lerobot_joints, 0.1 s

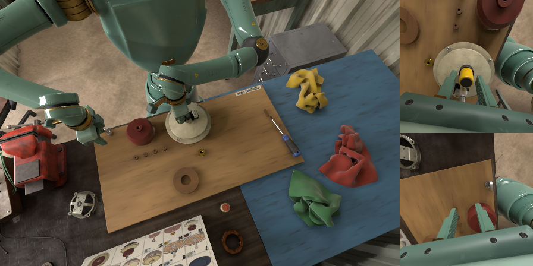R joints 102 68 -101 120 117 -97 -10, 423 -314 161, 1 1 -100, -100 -2 -1, 38. L joints 81 6 -79 95 116 -125 42, 425 -34 148, 0 1 -100, -100 -4 0, 40. Torso joints 290. Base. Camera 770 -78 801, -36 13 -93, 34 94 0
{"right_j1.pos": 102.4, "right_j2.pos": 68.3, "right_j3.pos": -101.5, "right_j4.pos": 119.6, "right_j5.pos": 116.5, "right_j6.pos": -97.4, "right_j7.pos": -10.4, "right_grip.pos": 34, "left_j1.pos": 80.6, "left_j2.pos": 6.2, "left_j3.pos": -78.9, "left_j4.pos": 95.4, "left_j5.pos": 116.3, "left_j6.pos": -125.3, "left_j7.pos": 41.8, "left_grip.pos": 37, "t1.pos": 290.0, "forward.pos": 0.0, "left.pos": 0.0, "turn_left.pos": 0.0}

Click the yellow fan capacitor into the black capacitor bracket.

{"right_j1.pos": 102.4, "right_j2.pos": 68.3, "right_j3.pos": -101.5, "right_j4.pos": 119.5, "right_j5.pos": 116.5, "right_j6.pos": -97.4, "right_j7.pos": -10.4, "right_grip.pos": 34, "left_j1.pos": 80.7, "left_j2.pos": 6.2, "left_j3.pos": -78.9, "left_j4.pos": 95.4, "left_j5.pos": 116.3, "left_j6.pos": -125.3, "left_j7.pos": 41.8, "left_grip.pos": 35, "t1.pos": 290.0, "forward.pos": 0.0, "left.pos": 0.0, "turn_left.pos": 0.0}
